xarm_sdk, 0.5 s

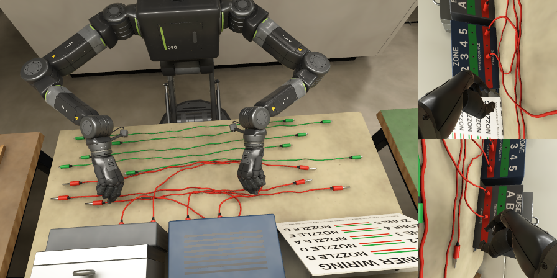R 633 -262 90, 54 -47 -70, 68 74 3, 14, tips 15 26 124, 15 68 125, 7 44 74, -10 40 66, -21 39 59. L 637 222 90, 51 47 -72, -71 70 -4, 13, tips 15 -27 124, 15 -67 125, 6 -43 74, -10 -40 66, -21 -39 60. Base. Camera 881 63 887, -47 1 -88, 6 100 -2
right.set_servo_cartesian([632.8, -262.1, 90.1, 177.4, 45.4, 135.6])
right.set_gripper_position(128)
right.move_thumb(15.1, 26.3, 124.1)
right.move_index(14.8, 67.8, 125.4)
right.move_middle(6.6, 43.7, 74.0)
right.move_ring(-10.0, 40.5, 65.9)
right.move_little(-21.1, 39.2, 59.2)
left.set_servo_cartesian([636.9, 221.7, 89.6, -176.6, 43.7, -132.3])
left.set_gripper_position(119)
left.move_thumb(15.4, -26.7, 123.9)
left.move_index(15.0, -67.1, 125.5)
left.move_middle(6.3, -43.4, 74.1)
left.move_ring(-9.8, -40.3, 66.0)
left.move_little(-21.5, -39.3, 59.7)
base.move(0.0, 0.0, 0.0)

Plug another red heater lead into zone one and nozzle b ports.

right.set_servo_cartesian([614.5, -368.0, 82.5, 178.5, 41.6, 107.8])
right.set_gripper_position(130)
right.move_thumb(15.1, 25.9, 124.0)
right.move_index(14.6, 67.5, 125.3)
right.move_middle(6.5, 43.8, 74.2)
right.move_ring(-10.1, 40.7, 65.3)
right.move_little(-20.7, 39.3, 59.3)
left.set_servo_cartesian([617.0, 317.2, 83.2, -178.2, 40.5, -106.0])
left.set_gripper_position(118)
left.move_index(14.6, -67.1, 125.6)
left.move_middle(6.1, -44.0, 73.7)
left.move_ring(-9.9, -40.0, 65.3)
left.move_little(-21.3, -39.3, 59.8)
